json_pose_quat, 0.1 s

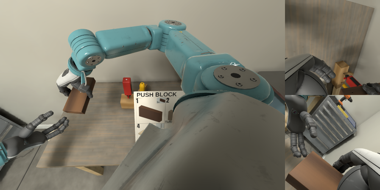R 455 -163 294, 7 -10 -99, 87 50 1, 64, tips 15 6 124, 21 85 125, 4 85 125. L 453 -55 270, -11 -98 18, -12 19 97, 61, tips 15 -9 124, 21 -85 126, 4 -85 125. Base. Head -55 49. Camera 90 -64 629, 37 -54 -76, -82 -57 0
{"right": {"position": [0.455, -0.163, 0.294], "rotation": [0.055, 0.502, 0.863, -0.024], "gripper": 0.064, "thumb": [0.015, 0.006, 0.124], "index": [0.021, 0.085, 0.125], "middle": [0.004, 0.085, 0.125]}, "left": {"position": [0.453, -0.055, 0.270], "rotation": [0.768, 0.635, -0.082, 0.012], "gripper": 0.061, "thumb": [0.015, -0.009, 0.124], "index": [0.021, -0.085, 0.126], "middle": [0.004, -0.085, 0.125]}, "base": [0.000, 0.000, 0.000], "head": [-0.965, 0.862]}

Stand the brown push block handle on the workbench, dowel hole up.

{"right": {"gripper": 0.049, "thumb": [0.018, 0.041, 0.118], "index": [0.020, 0.062, 0.122], "middle": [0.004, 0.073, 0.123]}, "left": {"position": [0.452, -0.060, 0.271], "gripper": 0.062}}
